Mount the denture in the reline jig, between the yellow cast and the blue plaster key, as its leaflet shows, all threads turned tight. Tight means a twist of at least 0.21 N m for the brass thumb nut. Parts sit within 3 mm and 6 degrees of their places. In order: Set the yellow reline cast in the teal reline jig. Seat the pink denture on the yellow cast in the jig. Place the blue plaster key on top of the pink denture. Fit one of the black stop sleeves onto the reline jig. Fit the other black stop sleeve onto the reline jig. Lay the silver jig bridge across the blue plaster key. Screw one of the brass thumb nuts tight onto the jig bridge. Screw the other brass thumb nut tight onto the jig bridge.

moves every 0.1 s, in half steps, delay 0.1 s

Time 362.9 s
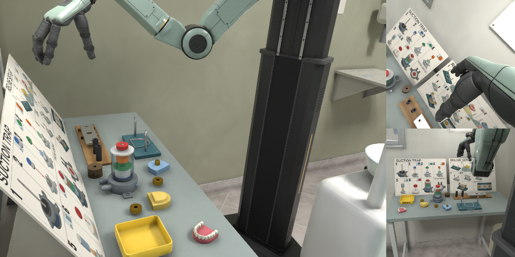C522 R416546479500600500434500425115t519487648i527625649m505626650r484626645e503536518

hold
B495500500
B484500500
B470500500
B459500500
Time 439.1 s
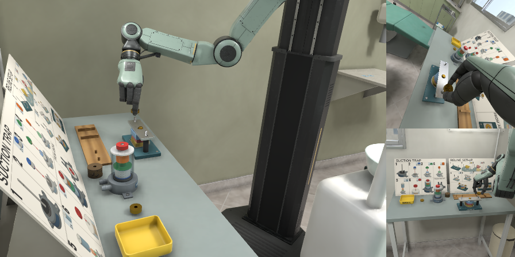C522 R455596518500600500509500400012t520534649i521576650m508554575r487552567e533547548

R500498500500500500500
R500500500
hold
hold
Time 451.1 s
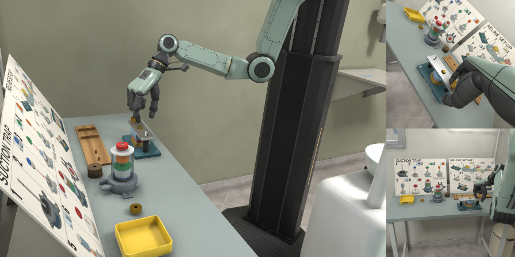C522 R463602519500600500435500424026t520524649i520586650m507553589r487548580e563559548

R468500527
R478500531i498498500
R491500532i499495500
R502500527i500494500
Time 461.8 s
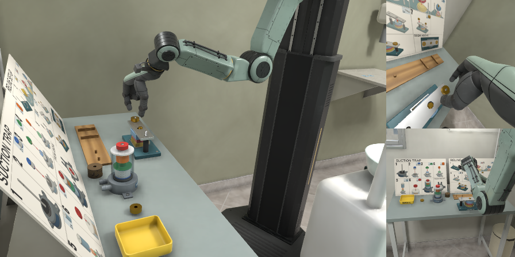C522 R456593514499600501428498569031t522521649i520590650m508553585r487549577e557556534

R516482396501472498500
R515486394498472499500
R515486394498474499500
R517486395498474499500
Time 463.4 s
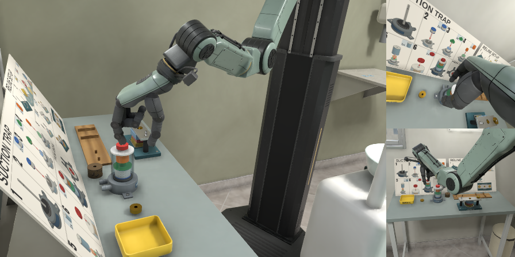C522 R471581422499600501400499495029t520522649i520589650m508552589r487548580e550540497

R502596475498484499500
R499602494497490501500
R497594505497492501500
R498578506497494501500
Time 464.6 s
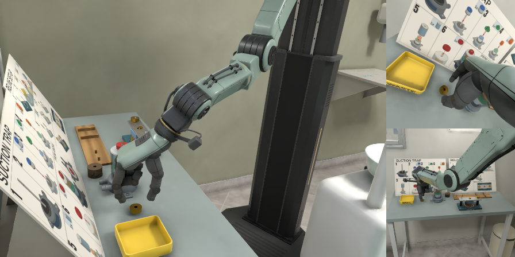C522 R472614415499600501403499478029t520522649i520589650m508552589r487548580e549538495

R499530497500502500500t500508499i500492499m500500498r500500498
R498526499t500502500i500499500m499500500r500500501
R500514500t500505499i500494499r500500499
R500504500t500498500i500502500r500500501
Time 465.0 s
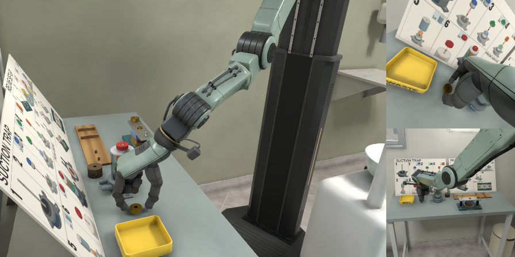C522 R472620415499600501402499479022t520527648i520584650m508552588r487548579e547535493

Rm500500501
R500500500
Rt500500501i500499500
Rt500504500i500497500
hold
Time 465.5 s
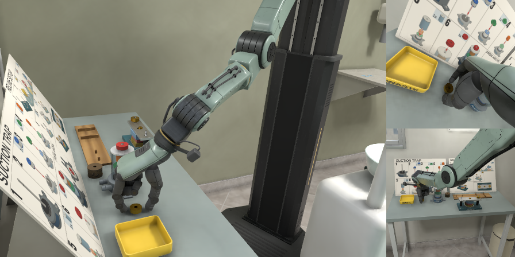C522 R472620415499600501402499479024t520526648i520586650m508552590r487548580e547535492

Rt500505500i500497500
Rt500504500i500496500
hold
Rt500504500i500496500
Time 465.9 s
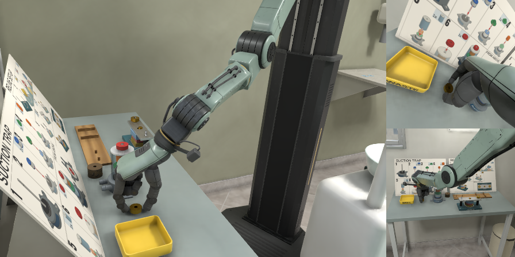C522 R472620415499600501402499479017t520531649i520582650m508552590r487548580e547535492

Ri500496500
Rt499503500i500496500
Rt499500500i500501500
Rt500503499i500497499m500500499
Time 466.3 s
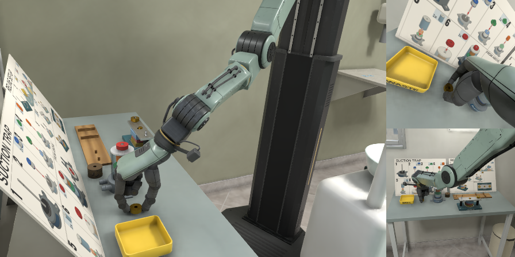C522 R472620415499600501402499479013t520534649i521579650m508552590r487548580e547535492

Rt501507498i501494498m500500497r500500497
R500498500t501510498i501490498m500500496r500500496
R500484500500496500500m500500496
R500468500500490500500m500500496r500500496
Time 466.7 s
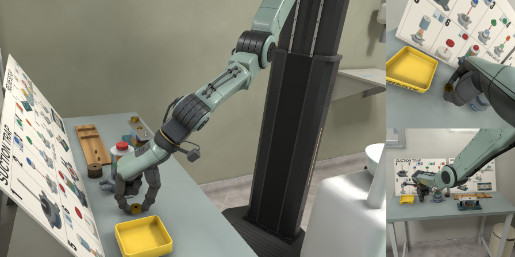C522 R472620415499600501402499479011t520535648i521578650m508552587r487548577e547535492

R500448500500476500500t501509498i501491498m500500496
R500432500500464500500m500500496r500500497
R499426502500458500500m500500496r500501497
R499424502501454498500
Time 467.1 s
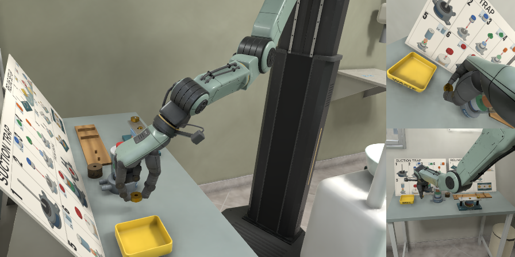C522 R472610415499600501407499463010t520535648i520578650m508553582r487548573e549540499

R500420500499450497500m500500496r500501497
R501416503499448497500
R499420516501448498500m500501497r500501497
R497440550501452498500
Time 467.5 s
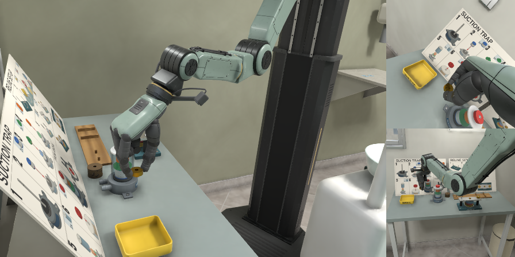C522 R472595415499600500424499435011t520535648i520578650m508553578r487549570e547543504

R495464582499460497500
R495492601499470497500r500502499
R494508607501478498500
R494516607501482498500
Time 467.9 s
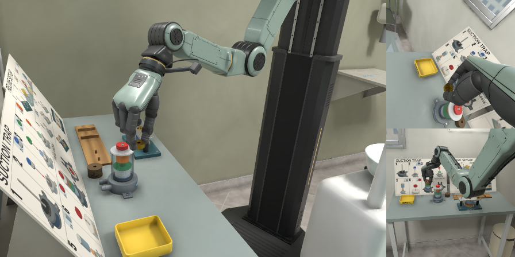C522 R471583427499600500449499414011t520535648i520578650m508554576r487550568e546547514

R495516606501484498500
R495516608501484498500
R495516608501484498500
R495516608502484497500
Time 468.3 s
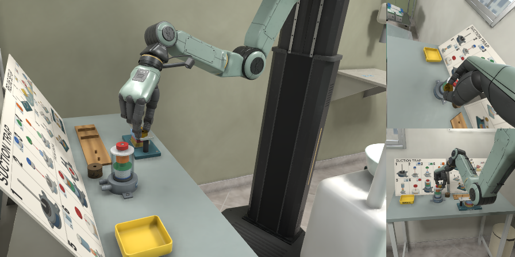C522 R470586451498600500462499407011t520535648i520578650m508554576r487552567e549552527

R495516606502484497500
R493516600501484498500
R495516589503484499500
R498518574504486498500
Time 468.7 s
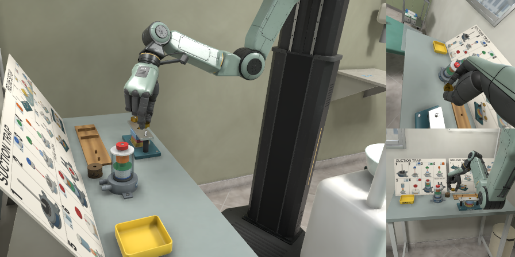C522 R469589474499600499475499403011t520535648i520578650m508554576r487552567e550554536

R498522556502486497500
R497528531501484498500
R498526515503486499500
R500516504
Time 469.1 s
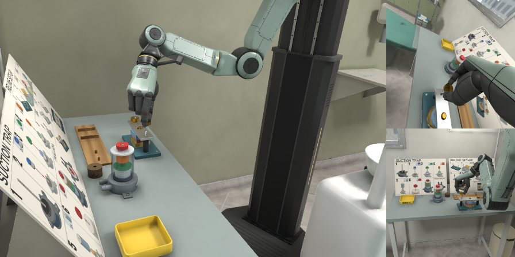C522 R468594489499600499488499401011t520535648i520578650m508554576r487552567e549554540

hold
R500500500500500500500
R500498500
R500500500
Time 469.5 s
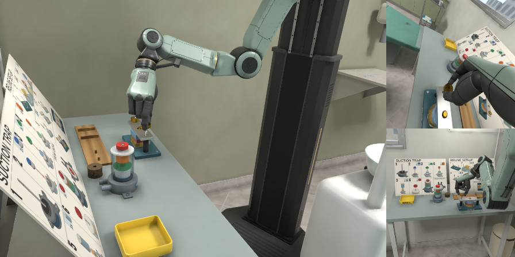C522 R468596489499600501491500400011t520535648i520578650m508554576r487552567e548554540

R502504501499500502500
R502508501496500502500
R502508501
R499508502
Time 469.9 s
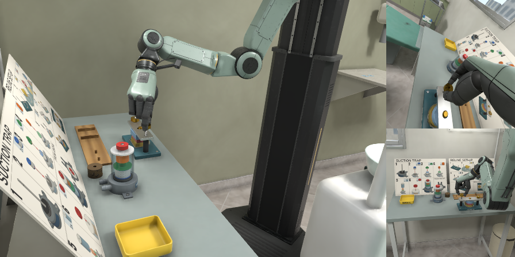C522 R468597489499600499491499400011t520535648i520578650m508554576r487552567e549554540

R499508502
R500508500
R501510498
R500510500
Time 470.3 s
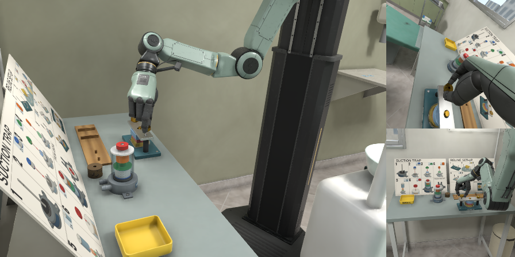C522 R468599490498600499491498400011t520535648i520578650m508554576r487552567e550554540

R500508500
R500506500500508500500
R500504500500532500500
R500502500500556500500
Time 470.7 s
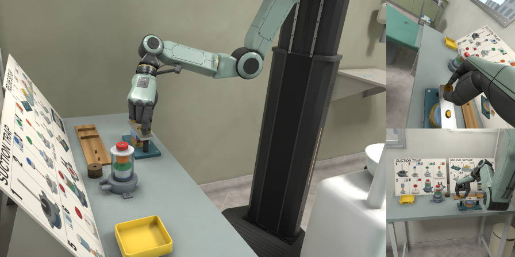C522 R468601490499600499489499401011t520535648i520578650m508554576r487552567e551555540

R503500499501566503500
R503500499501568503500
R500500500499566502500
R500500500499560502500
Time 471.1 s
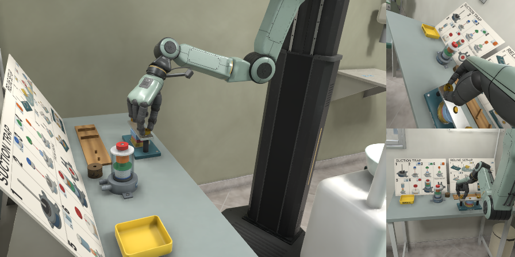C522 R468601490498600500445499416011t519535648i520578650m508554576r487552567e563558542

R500500500499538502500
hold
R500500500500502500500
hold
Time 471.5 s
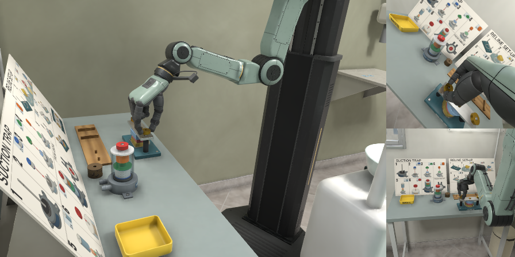C522 R468601490497600500423498436011t519535648i520578650m508554576r487552567e569560543

hold
R504502509501500498500t502507498i501493498
R508504517500500496500t500503499i500497499
R506504520t499499500i500499500
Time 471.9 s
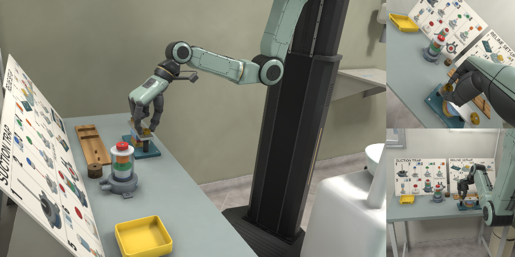C522 R468602490498600500423498436011t519536648i520578650m508554576r487552567e569560543

R504504524t498496501i500497500
R507504526i500496499
R510504525t500497501i501496499
R514504523t500496500i501496499
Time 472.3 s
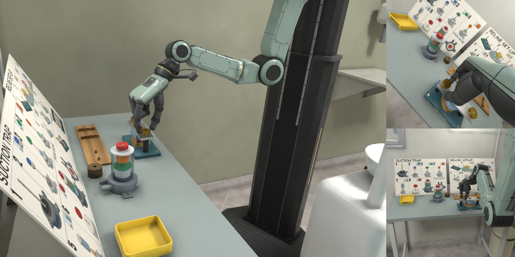C522 R469602494499600499423499436015t519535648i519585651m508554576r487552567e570560544

R518502521t500493500i500498499m500499503r500499503
R523502517t500491500i500501499m500500507r500498506
R529502511i500502498m500500507r500499506
R534502498m500500507r500499507
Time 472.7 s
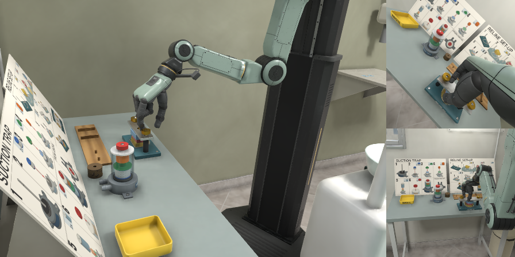C522 R472602499499600500423499436022t519528649i519587650m508553579r487551570e574560545

R535500482i501499499m500499506r500499506
R531502465m500500503r500498505
R520502458m500500503r500499503
R503504462i499508502m500500503r500499502
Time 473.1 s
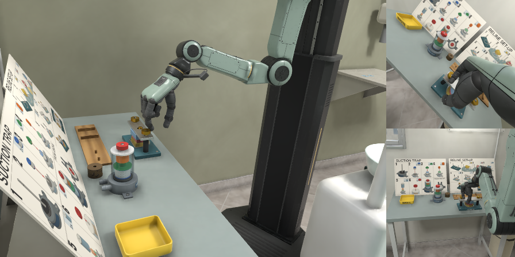C522 R478602497499600500422499437023t519525649i520582648m508552587r487549578e579561546

R490504468501498498500i499508502m500500502
R480502480i499509502m500500501
R475500491i499508501
R472500506
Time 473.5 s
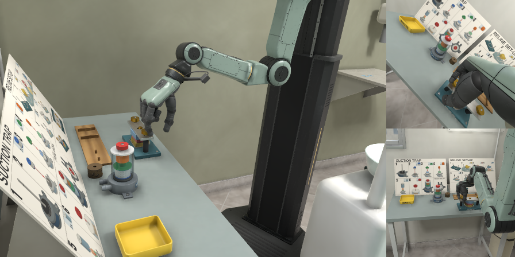C522 R477602490499600500423500436026t519525649i520587650m508552589r487548580e576561545

R469500518i498504500
R475500529
R483500534i498497500
R494500532i499494500
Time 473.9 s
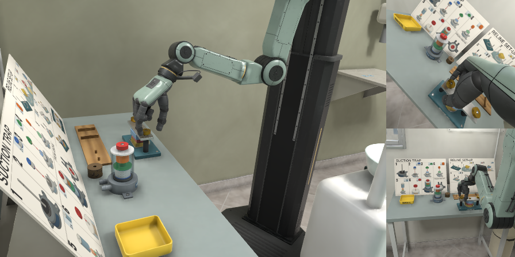C522 R471602493500600500423500436030t519525649i519596650m508552589r487548580e572560544

R507500526i500492500
R519500519i500494499
R526500512i501493499
R531502496i501493499
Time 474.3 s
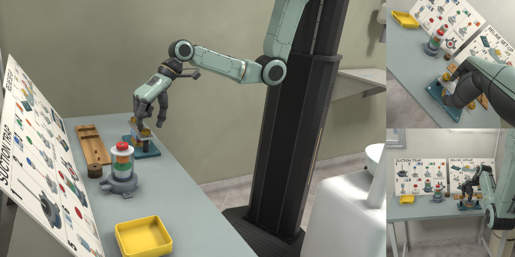C522 R472602499499600500423499436029t519524649i519592650m508552589r487548580e574560545

R533502481
R530502467i500497500
R520502461
R504504460i499505501
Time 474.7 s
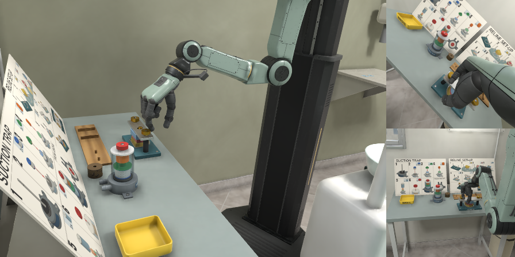C522 R478602497499600500423499437023t519524649i520581649m508552589r487548580e579561546

R490504468i499506501
R480500480i499506501
R477498492i499507501
R471498508i499507500
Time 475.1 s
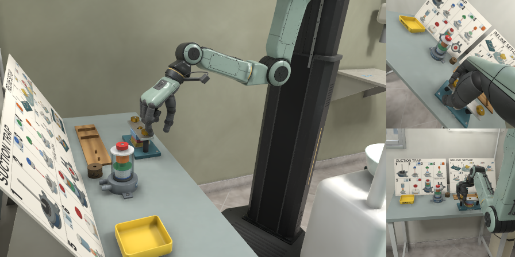C522 R478602490500600500423500436024t519525649i520583650m508552589r487548580e576561545

R468498520i498507500
R471500531
R481500538
R495500535i499495500
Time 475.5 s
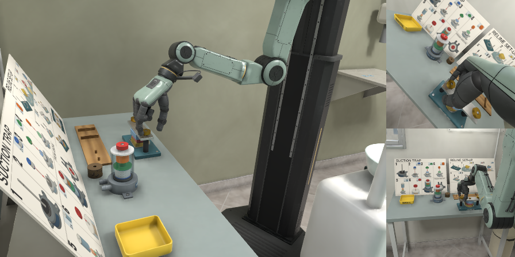C522 R472602493500600500424500436030t519525649i519595650m508552589r487548580e572560544

R509500527i500493500
R518500516i500494499
R524500511i500493499
R532500499i501492499
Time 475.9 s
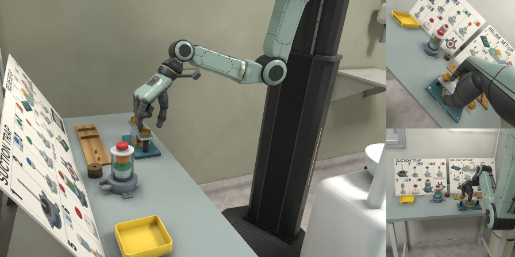C522 R471602499499600500423499436029t519524649i518594650m508552589r487548580e574560545

R535500482i501493499
R533502466i500495500
R521502459i500501500
R504502460i499504501
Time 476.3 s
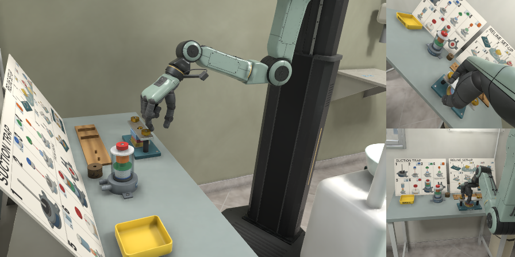C522 R477602498499600500422499437024t519524649i520583649m508552589r487548580e579561546

R487502468i499505501
R480500483i499504501
R477498492i499506501
R472500506i499506501
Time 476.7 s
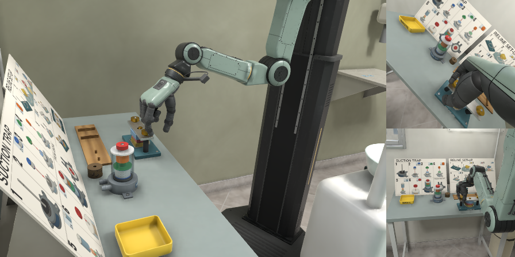C522 R478602490500600500423500436024t519525649i520583649m508552589r487548580e576561545

R469500518i499506500
R475500520i498505500
R488500516i498499499
Ri499496500
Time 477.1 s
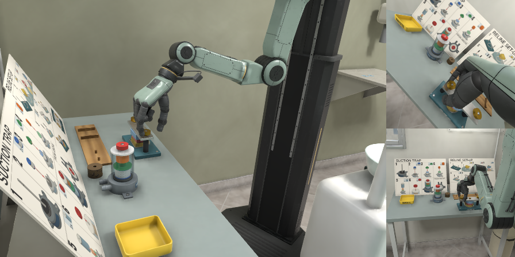C522 R472602491500600500424500435029t519525649i520594650m508552589r487548580e572560544

Ri499495499
Ri500493499
R501500503i500491499
R496500514i501490499
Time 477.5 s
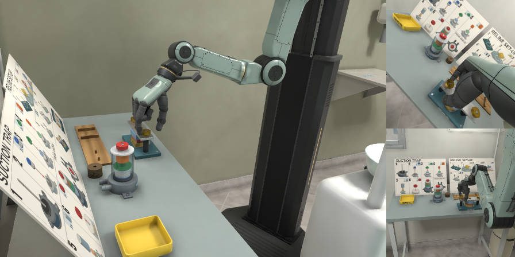C522 R472602492499600500423500436030t519524649i518595650m508552589r487548580e572560544

R495498527i501490499
R500498531i501489499
R509500527i501488499
R519500522i501489499
